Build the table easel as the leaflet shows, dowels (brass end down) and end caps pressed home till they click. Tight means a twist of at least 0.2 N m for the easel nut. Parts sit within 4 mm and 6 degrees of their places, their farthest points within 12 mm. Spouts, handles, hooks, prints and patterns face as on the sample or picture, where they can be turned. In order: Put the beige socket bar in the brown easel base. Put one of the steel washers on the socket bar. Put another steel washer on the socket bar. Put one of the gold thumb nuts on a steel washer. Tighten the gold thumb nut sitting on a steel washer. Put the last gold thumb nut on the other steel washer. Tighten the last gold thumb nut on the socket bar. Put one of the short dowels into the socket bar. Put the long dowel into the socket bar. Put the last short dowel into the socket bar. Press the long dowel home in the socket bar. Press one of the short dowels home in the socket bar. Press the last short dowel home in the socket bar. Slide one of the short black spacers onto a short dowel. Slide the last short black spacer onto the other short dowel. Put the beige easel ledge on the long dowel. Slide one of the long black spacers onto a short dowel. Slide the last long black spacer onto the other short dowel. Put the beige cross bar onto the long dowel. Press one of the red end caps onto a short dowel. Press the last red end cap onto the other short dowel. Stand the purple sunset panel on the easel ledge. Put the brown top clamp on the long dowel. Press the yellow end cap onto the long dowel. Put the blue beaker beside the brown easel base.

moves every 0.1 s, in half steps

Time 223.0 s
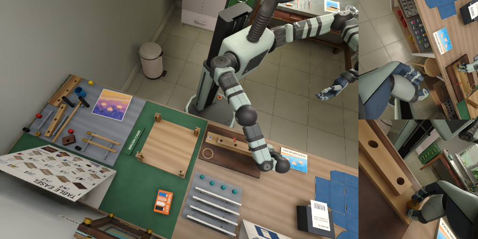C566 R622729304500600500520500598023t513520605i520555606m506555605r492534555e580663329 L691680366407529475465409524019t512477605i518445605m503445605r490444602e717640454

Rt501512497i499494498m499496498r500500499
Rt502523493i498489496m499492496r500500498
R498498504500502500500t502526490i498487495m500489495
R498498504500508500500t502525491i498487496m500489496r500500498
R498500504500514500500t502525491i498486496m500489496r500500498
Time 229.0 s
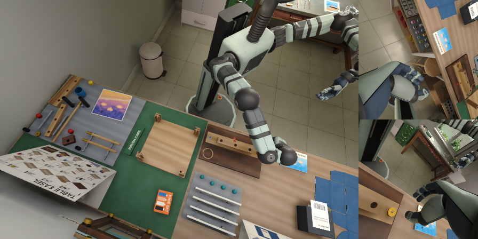C566 R622702305500600499558501581033t512516604i521562605m505562605r492534555e572639334 L691680366407529475465409524019t512477605i518445605m503445605r490444602e717640454

B499498499
B495493498
R497500503501500498500 B489486495
B484479493
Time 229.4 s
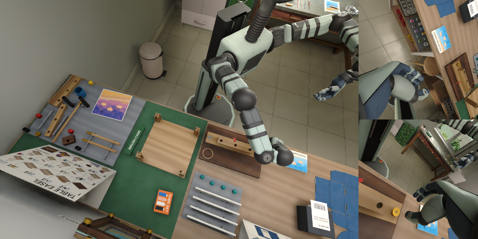C566 R617703304500600500559500581033t512516604i521562605m505562605r492534555e568639334 L686680365407528476466409524019t512477605i518445605m503445605r490444602e714640453

B479473490
R492498503 B474467488
B469461486
B465456485
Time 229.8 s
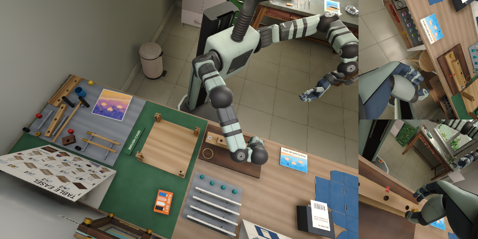C566 R592702305500600500562500578033t512516604i521562605m505562605r492534555e547639336 L664680364406529480467409525019t512477605i518445605m503445605r490444602e697640451

B462452483
B460449481
B458447481
B456445480
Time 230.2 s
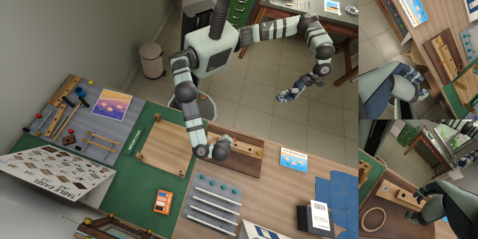C566 R557703308500600500566500575033t512516604i521562605m505562605r492534555e514639341 L631680362405529485468409527019t512477605i518445605m503445605r490444602e670640447

B455444480
B455443479
B456444480
B457445480
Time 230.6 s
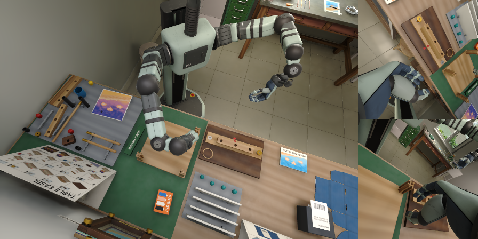C566 R518702313500600500571500571033t512516604i521562605m505562605r492534555e477639349 L595680363405529491469409529019t512477605i518445605m503445605r490444602e639640446

B460449482
B462452483
B465456484
B469461486
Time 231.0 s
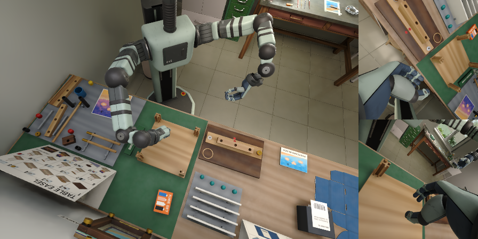C566 R489703319500600500574500568033t512516604i521562605m505562605r492534555e446640357 L569680365404529495471409530019t512477605i518445605m503445605r490444602e613640445

B474466488
B478472490
B483478492
B488485494
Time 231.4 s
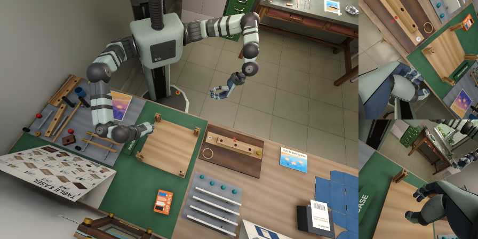C566 R468703323501600500576500565033t512516604i521562605m505562605r492534555e428640363 L549680367404529498472409531019t512477605i518445605m503445605r490444602e597640446

B494492497
hold
hold
hold
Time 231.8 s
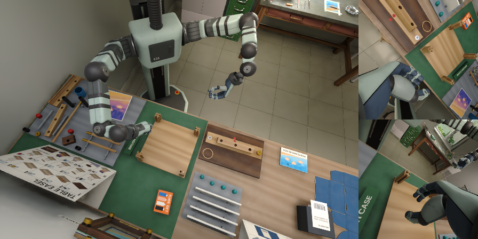C566 R467703324500600500576500565033t512516604i521562605m505562605r492534555e425640364 L549680367404529498472409531019t512477605i518445605m503445605r490444602e595640446

hold
hold
hold
hold
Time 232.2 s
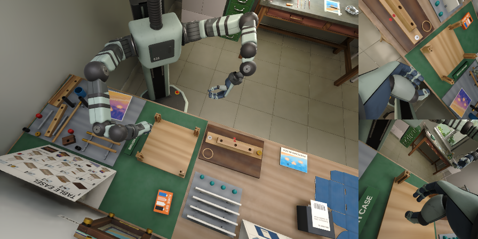C566 R467702324500600500576500565033t512516604i521562605m505562605r492534555e425639364 L548680367404529498472409531019t512477605i518445605m503445605r490444602e595640446

hold
R489500504500506500500t500499500i499501500m500502500
R477502504500512500500
R456504506500522500500m500501500
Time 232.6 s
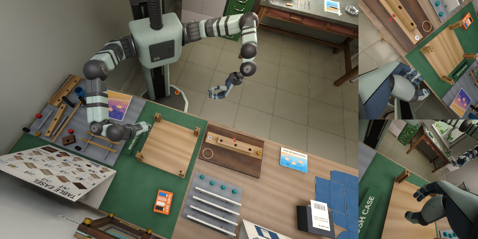C566 R464703324500600500580500560035t512516604i520563605m505564605r492534555e425638365 L548680367404529498472409531019t512477605i518445605m503445605r490444602e595640446

R442506505500530500500i500501500
R434506506500534500500
R432508505500534500500
R430508505500536500500
